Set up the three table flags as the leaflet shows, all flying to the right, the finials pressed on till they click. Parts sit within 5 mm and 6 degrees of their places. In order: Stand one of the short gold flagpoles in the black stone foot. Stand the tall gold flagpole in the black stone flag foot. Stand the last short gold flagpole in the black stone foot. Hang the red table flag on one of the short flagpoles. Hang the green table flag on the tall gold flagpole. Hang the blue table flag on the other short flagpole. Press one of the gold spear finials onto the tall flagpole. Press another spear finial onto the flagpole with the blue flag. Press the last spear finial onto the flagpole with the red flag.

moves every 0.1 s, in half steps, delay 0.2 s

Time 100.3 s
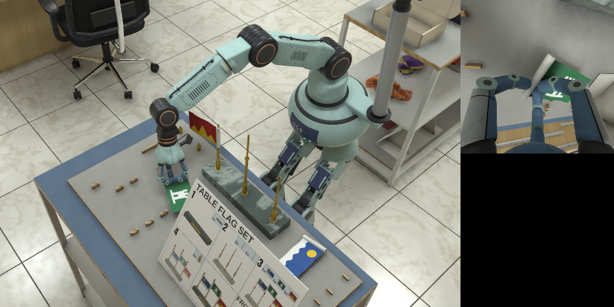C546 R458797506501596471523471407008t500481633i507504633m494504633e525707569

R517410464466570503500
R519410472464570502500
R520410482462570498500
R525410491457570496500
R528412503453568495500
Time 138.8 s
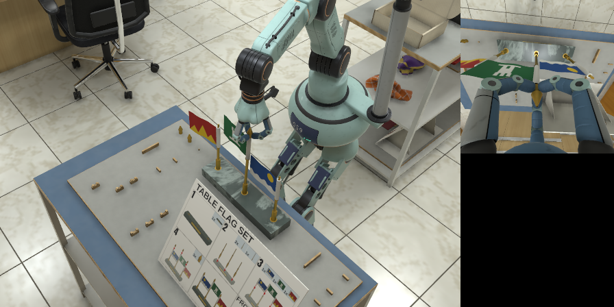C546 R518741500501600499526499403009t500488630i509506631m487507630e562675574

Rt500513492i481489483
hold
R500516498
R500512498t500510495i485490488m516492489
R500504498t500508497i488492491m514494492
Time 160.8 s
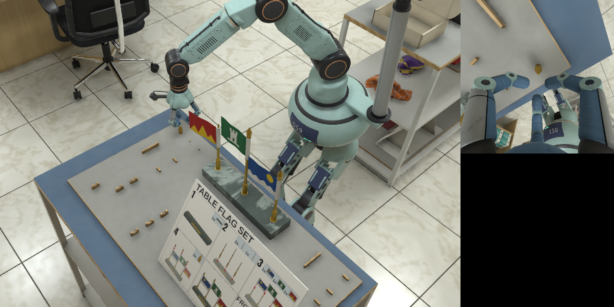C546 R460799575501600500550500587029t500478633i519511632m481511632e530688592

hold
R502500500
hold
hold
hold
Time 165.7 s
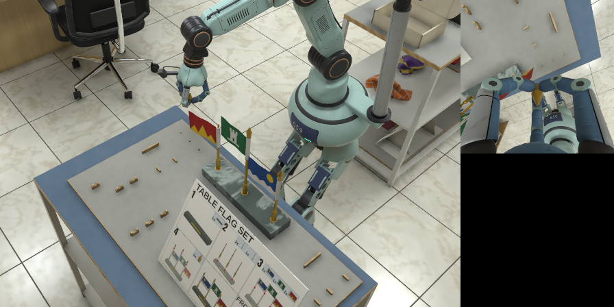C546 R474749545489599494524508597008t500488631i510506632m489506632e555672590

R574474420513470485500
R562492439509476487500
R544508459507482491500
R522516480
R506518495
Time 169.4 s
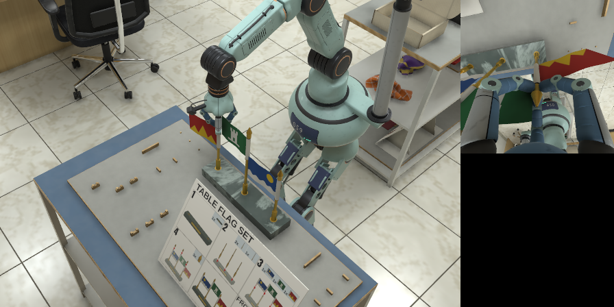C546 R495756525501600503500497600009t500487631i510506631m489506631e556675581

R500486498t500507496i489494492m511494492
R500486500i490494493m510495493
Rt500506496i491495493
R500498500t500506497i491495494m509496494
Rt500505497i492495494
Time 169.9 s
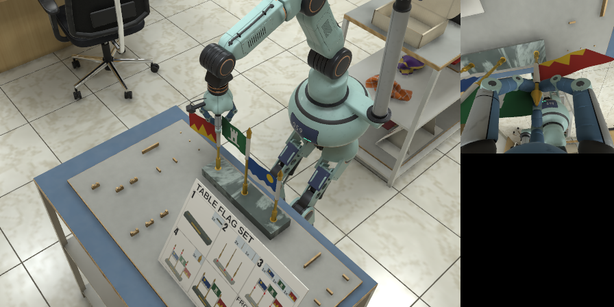C546 R495753525501600503500497600009t500487631i510506632m489506632e556674581

Rm508496494
hold
Ri492496495
hold
Rm507496495
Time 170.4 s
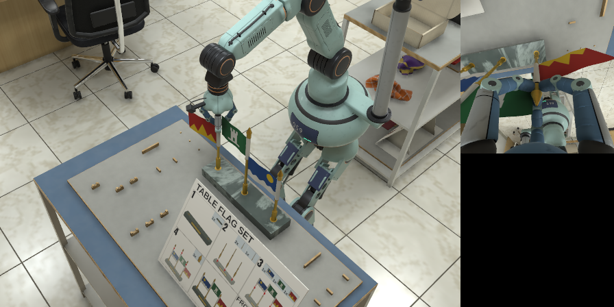C546 R495753525501600503500497600009t500487632i510506632m489506632e556674581

hold
hold
R500504500500510500500
R502508500500522500500
R502508502500526500500
R502508502500524500500
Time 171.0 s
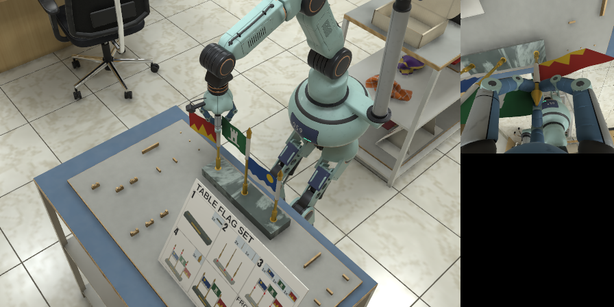C546 R495754525501600503505497600009t500487632i510506632m489506632e556674581

R500504502500516500500
hold
R500500500
hold
Rt500504498i494497496m505496496
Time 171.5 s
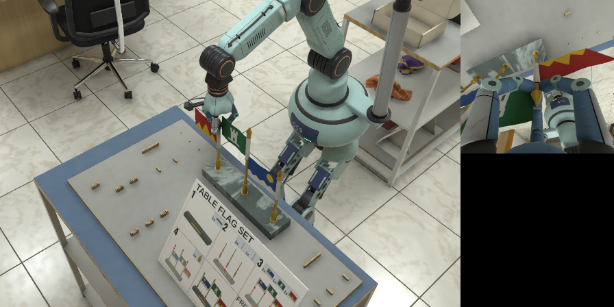C546 R495755525501600503520497598009t500487631i510506632m489506632e556674581

Rt500501499i498499499m502499499
Rt500499500i501500500m499501500
Rt500497500i503501500m498502500
Rt500495500i504502500m496502500
Rt500491501i508505500m492505500
Rt500494500m494504500
Rt500497500
Ri502501500
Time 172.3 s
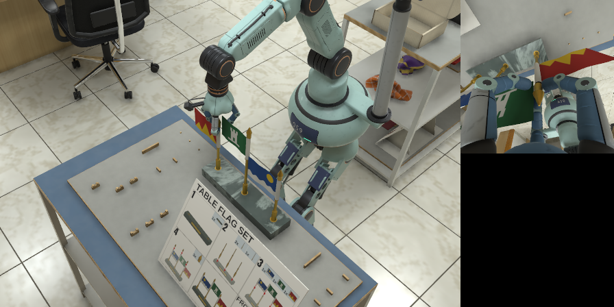C546 R495755525502600503519497598026t500478632i517510632m482510632e556674581

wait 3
R500496500
R500486500
R500468498
R500450498
R509428507496504502500
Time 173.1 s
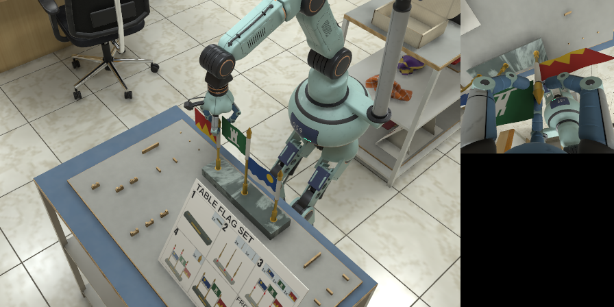C546 R495752525501600503519497598029t500478632i519511632m481511632e556674582

R520412518494506503500
R544420538498502500500
R564434552504500496500
R576446559506498495500
R576452561506496495500
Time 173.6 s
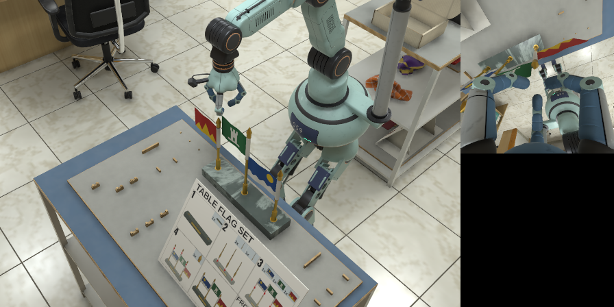C546 R501734531501600501521499598029t500478632i519511632m481511632e566667591

R566460554504496498500
R550468541
R533480525500498500500
R517490512
R507498505500500500500
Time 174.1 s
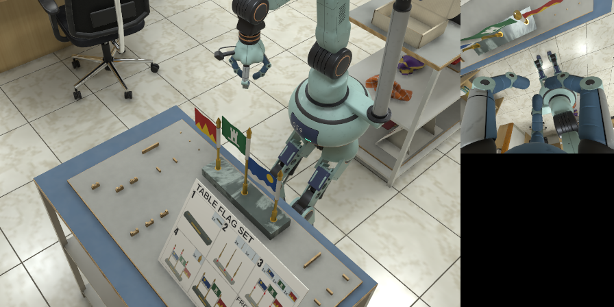C546 R518722545502600503519497598029t500478632i519511632m481511632e580662604

hold
hold
hold
hold
hold
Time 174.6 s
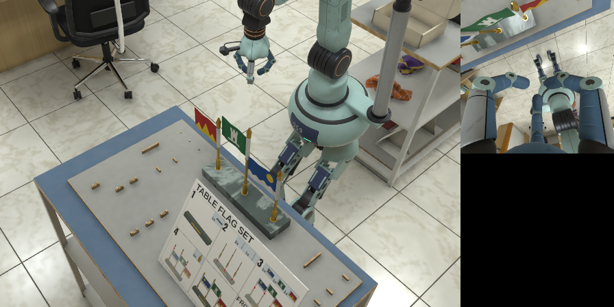C546 R520722546502600503519497598029t500478632i519511632m481511632e581662605

hold
hold
hold
hold
hold
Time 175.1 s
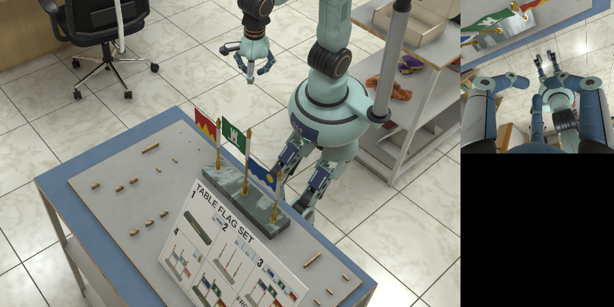C546 R520722546502600503519497598029t500478632i519511632m481511632e581662604

done
